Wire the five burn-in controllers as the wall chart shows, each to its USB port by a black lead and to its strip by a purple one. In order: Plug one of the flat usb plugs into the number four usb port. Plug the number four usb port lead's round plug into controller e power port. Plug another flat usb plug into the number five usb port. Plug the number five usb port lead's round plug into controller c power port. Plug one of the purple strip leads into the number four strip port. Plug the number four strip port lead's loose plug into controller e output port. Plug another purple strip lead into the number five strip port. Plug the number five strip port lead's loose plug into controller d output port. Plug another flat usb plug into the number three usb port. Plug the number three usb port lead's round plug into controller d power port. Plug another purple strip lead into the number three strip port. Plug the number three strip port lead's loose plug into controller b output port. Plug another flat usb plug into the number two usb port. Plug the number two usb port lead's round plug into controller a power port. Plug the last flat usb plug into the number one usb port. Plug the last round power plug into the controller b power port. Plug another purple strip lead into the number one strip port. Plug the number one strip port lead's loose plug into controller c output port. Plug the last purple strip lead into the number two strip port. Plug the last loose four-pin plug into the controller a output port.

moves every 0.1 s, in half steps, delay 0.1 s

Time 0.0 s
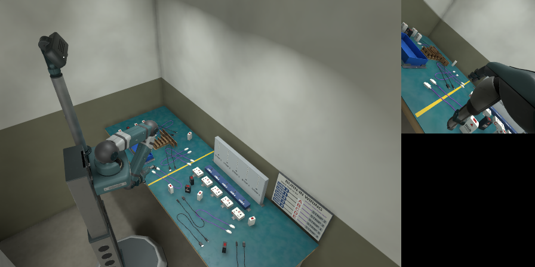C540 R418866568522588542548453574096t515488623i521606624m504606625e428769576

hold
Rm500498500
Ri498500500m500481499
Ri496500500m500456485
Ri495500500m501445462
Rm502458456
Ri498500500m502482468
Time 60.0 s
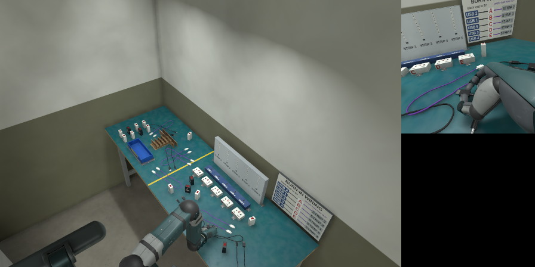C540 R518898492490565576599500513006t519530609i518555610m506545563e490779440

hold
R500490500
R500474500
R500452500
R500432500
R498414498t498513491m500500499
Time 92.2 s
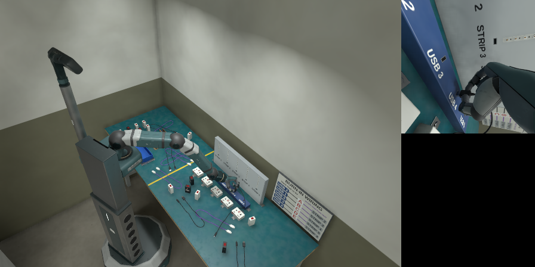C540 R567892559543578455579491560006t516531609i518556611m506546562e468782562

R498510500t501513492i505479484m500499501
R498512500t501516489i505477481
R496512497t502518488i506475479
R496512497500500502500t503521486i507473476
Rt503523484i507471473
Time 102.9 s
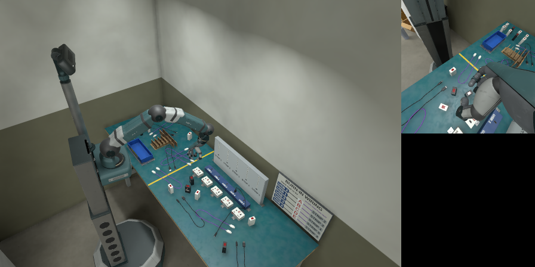C540 R496835564504584446426539555019t517523607i517570608m506543574e443735561

B479502415
B479502413
B479502413
B479502414
B479502417
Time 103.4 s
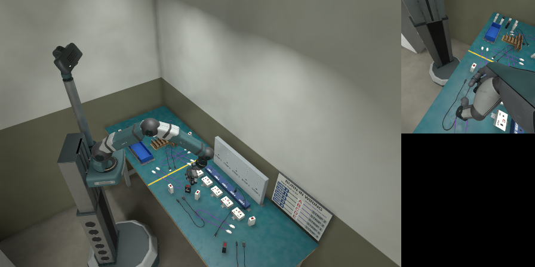C540 R488835522489584447445539574019t517523607i517570608m506543574e437735536

B480502419
B481502422
B482502425
B483502430
B484502434
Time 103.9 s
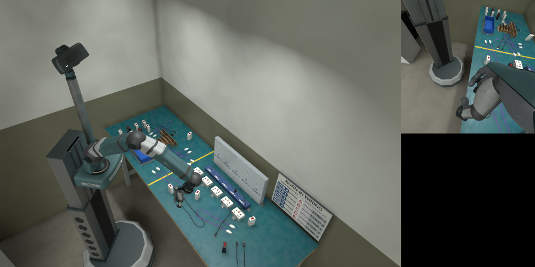C540 R466835480473584453471539587019t517523607i517570608m506543574e420735507

B485501440
B486501446
R502500502 B488501451
B490501456
B492501464
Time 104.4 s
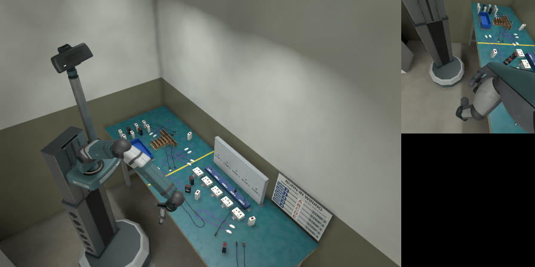C540 R446834458464584459488540591019t517523607i517570608m506543574e407735493

R502500502 B493501471
B495501478
B497501486
R502500502
B503501498
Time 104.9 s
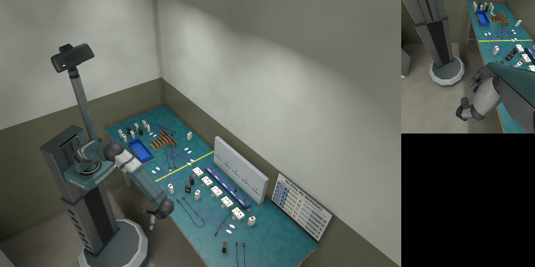C540 R438834452462584461494540592019t517523607i517570608m506543574e401735490

B510501499
B519501498
B528501496
R504502499 B536500493
B542500492
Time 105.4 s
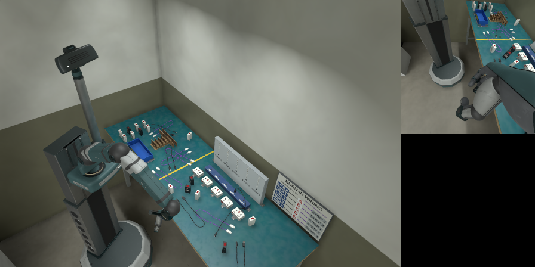C540 R449834448462584461493540592019t517523607i517570608m506543574e412735485

B549500493
B555500494
B560499494
B565499494
B569499495
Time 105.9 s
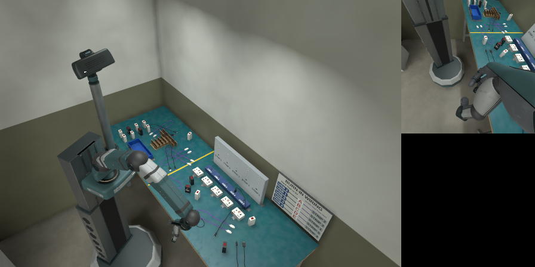C540 R475834434462584461494540592019t517523607i517570608m506543574e438735471

B571499496
B572499496
B574499497
B574499498
B572499499
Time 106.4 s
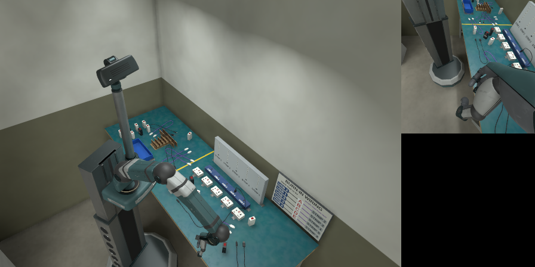C540 R504834417461584462495540592019t517523607i517570608m506543574e464735457

B569499499
B566499500
B563499500
B557499501
B551499501
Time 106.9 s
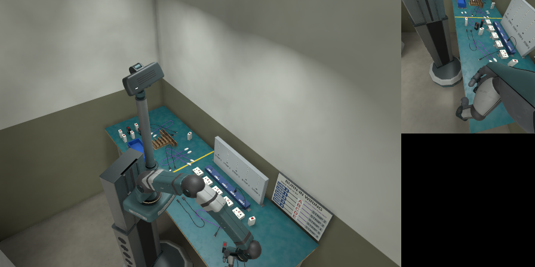C540 R538835398461584462495540592019t517523607i517570608m506543574e501735436

B545499502
B538499502
B530499502
B522499502
B514499502
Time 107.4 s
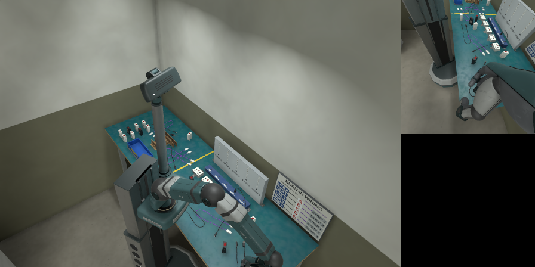C540 R554835389461584462495540592019t517523607i517570608m506543574e517735427

hold
hold
hold
hold
hold
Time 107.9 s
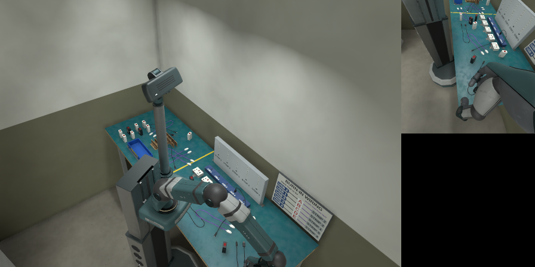C540 R555834389461584462495540592019t517523607i517570608m506543574e519735427

hold
hold
hold
hold
R502504511502498502500t500501500i500499500 B500500500
